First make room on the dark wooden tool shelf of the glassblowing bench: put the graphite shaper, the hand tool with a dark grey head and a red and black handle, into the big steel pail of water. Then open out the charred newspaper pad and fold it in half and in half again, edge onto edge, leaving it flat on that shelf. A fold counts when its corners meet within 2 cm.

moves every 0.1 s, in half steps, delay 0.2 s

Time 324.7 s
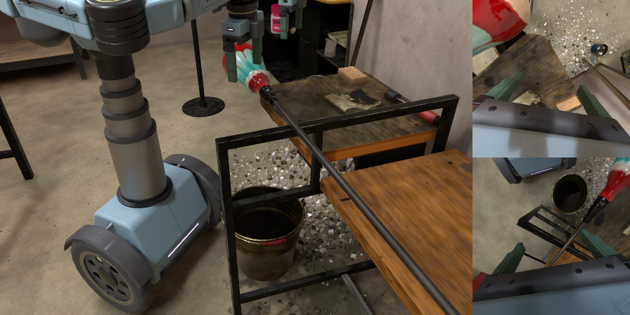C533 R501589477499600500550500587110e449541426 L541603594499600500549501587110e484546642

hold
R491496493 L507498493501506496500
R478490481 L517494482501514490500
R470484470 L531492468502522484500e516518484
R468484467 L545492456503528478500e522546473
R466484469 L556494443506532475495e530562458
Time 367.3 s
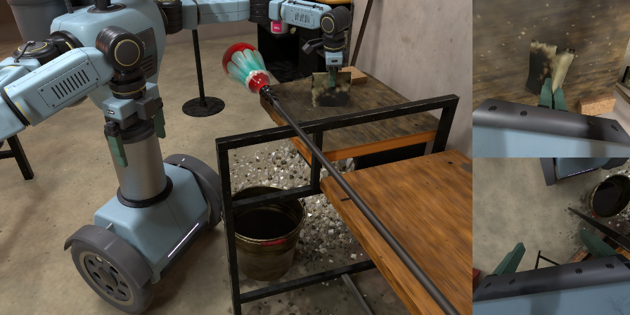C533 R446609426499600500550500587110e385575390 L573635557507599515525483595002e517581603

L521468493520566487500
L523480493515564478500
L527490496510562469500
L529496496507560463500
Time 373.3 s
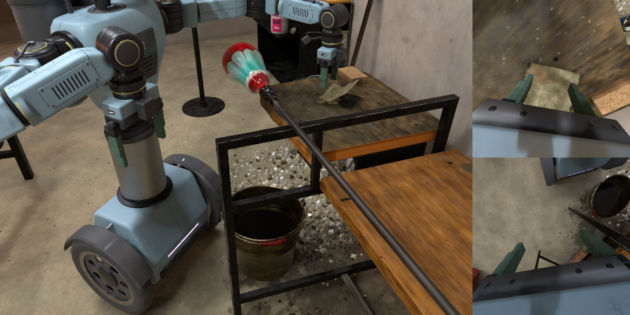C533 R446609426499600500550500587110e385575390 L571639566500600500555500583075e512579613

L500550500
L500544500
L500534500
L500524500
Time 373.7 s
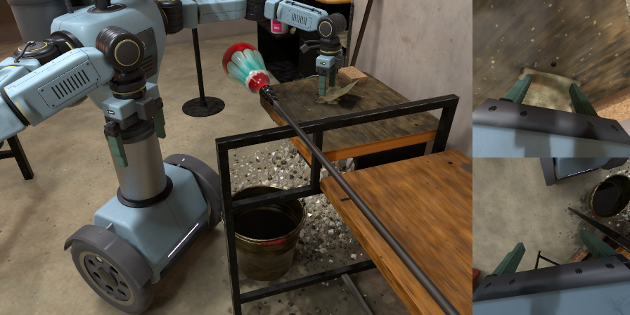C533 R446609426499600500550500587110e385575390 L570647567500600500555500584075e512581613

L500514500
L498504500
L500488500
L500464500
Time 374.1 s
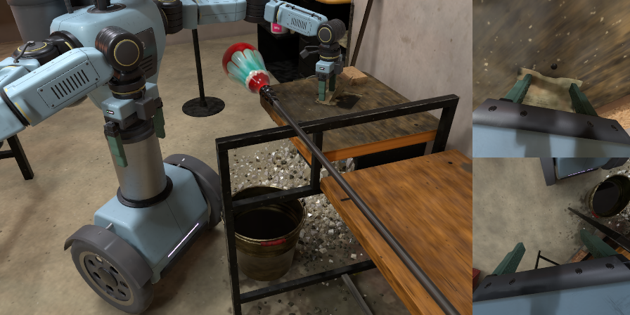C533 R446609426499600500550500587110e385575390 L571650567501600500555500584075e512583613

L502440500
L507432495
L527452482
L549476466e531490438
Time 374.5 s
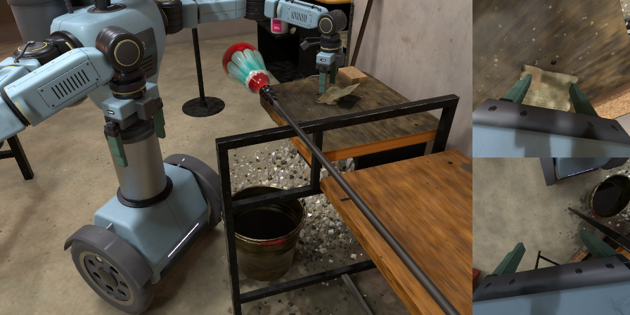C533 R446609426499600500550500587110e385575390 L571639567500600500555500584075e512580613

L562494460e536492418
L560504460
L542526472
L524546485
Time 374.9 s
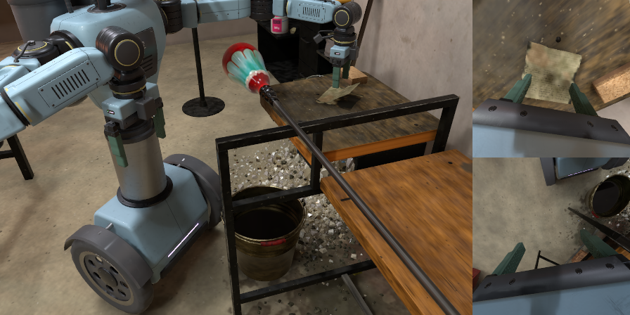C533 R446609426499600500550500587110e385575390 L583637559500600500555500584075e519579597

L511556495
L502554498
L500542500
L502528502
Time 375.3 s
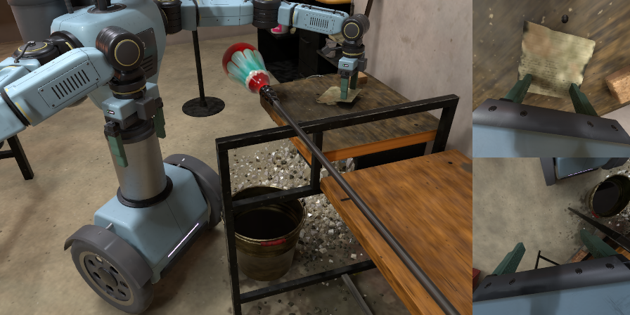C533 R446609426499600500550500587110e385575390 L586646557500600500555500584075e520582591

L500514500
L500506500
L500488500
L498466500
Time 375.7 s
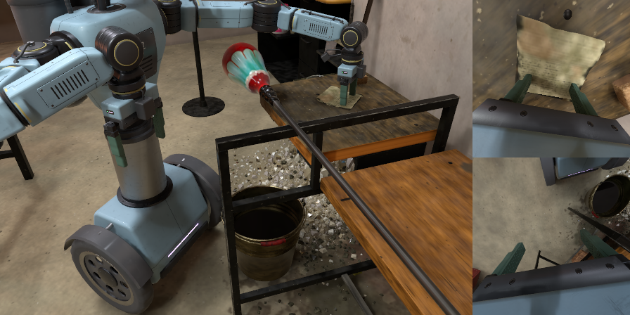C533 R446609426499600500550500587110e385575390 L586650557501600500555499584075e520585591

L498442502500508500500
L497436504500518500506
L496458501500534500500e501476508
L494486503500548500509e501486508
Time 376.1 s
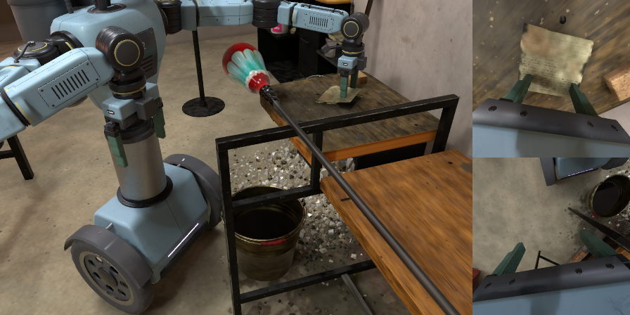C533 R446609426499600500550500587110e385575390 L586640557501600500560499580077e520581593

L493498505500554500500
L493500505500554500504
L493500505500556500500
L493500505500556500505
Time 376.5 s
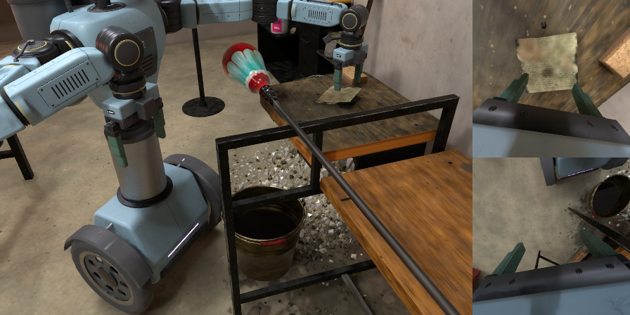C533 R446609426499600500550500587110e385574390 L585638558501600500586499551090e519579595

L493500505500554500500
L494500503500554500504
L494500503500556500500
L493500505500556500505
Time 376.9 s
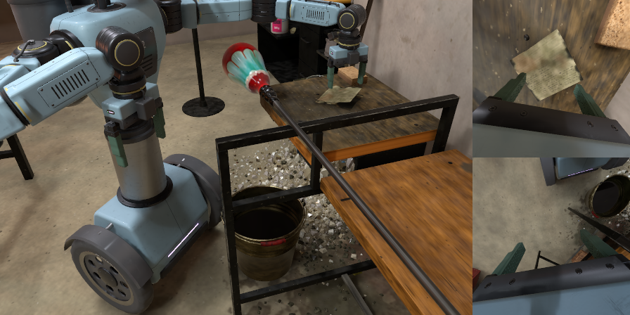C533 R446609426499600500550500587110e385574390 L583638559501600500599499517099e519579597

L493500505500554500500
L493500505500554500503e496492512
L494500503500550500500
L494500503500542500500
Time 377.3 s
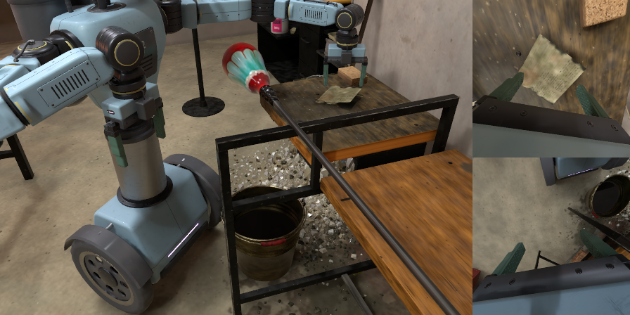C533 R446609426499600500550500587110e385575390 L582638560500600500595500470107e518579600

L496500501500532500500
L498500502500522500500
L500500502500510500500
hold
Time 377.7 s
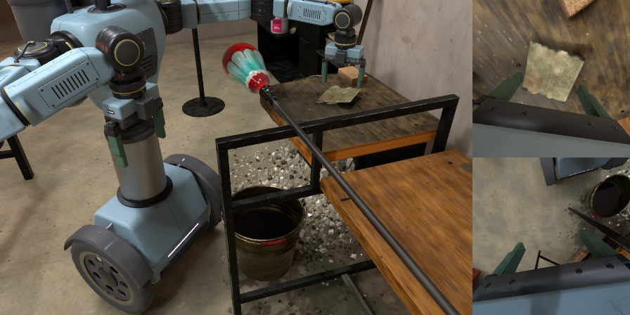C533 R446609426499600500550500587110e385575390 L581638560500600500585500448107e517579601

L500500500500500500500
hold
L498502500
L496516501
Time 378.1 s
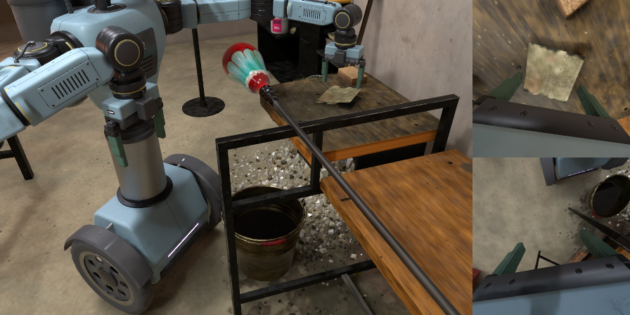C533 R446609426499600500550500587110e385575390 L581638560500600500584500445107e517579601

L493532505500502500500
L497542504
L502542498
L503536496
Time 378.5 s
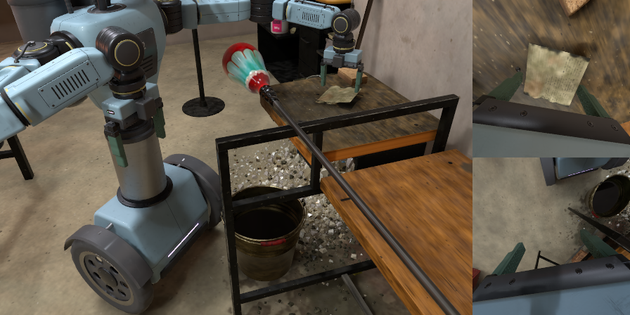C533 R446609426499600500550500587110e385575390 L580643561500600500583500445107e517580602

L502528498
L502516500
L500506500500500500497
hold
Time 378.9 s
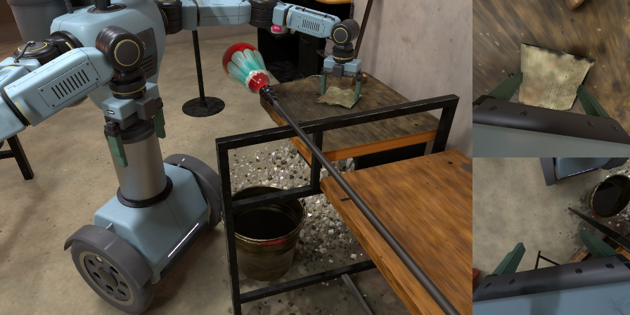C533 R446609426499600500550500587110e385575390 L580650560500600500583500445107e517584601

L500500500
hold
hold
L500502500
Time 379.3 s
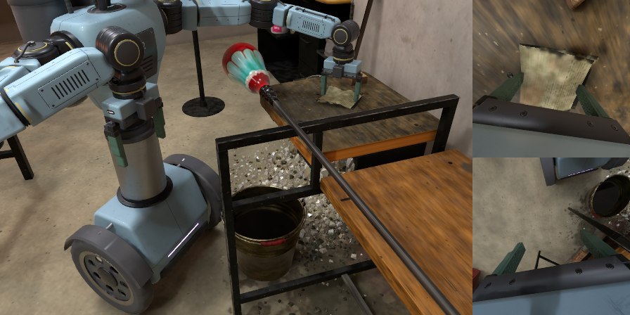C533 R446609426499600500550500587110e385575390 L580650560500600500583500445104e517584601

L500506500
L500508500
L500510500
L500512500
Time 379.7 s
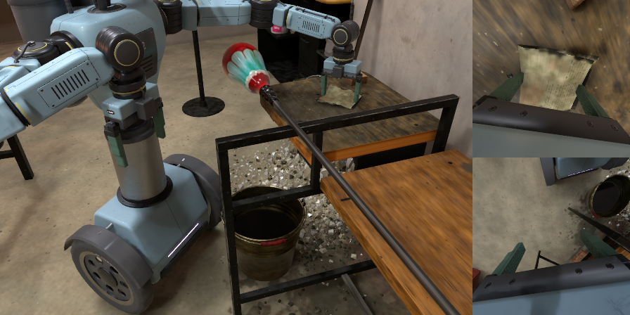C533 R446609426499600500550500587110e385575390 L580650560500600500583500445104e517584600

hold
hold
L500512500500500500497
L502512498500500502490
